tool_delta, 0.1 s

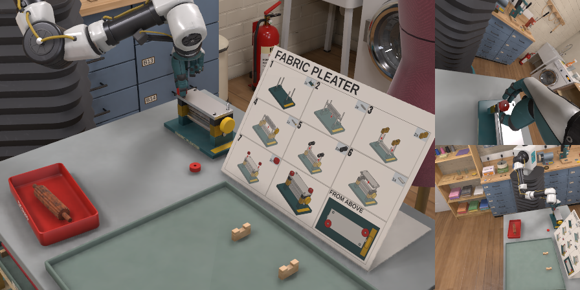R -88 671 1363, 1 100 0, -8 0 100, 29, tips 15 25 124, 24 68 125, 7 68 125, -10 40 66, -22 39 59. Base. Camera 786, 0 52 85, 100 0 0

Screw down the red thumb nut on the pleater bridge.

R500500503501501492488t500505500i500495500m500496500r500500500l500500500 B500500500
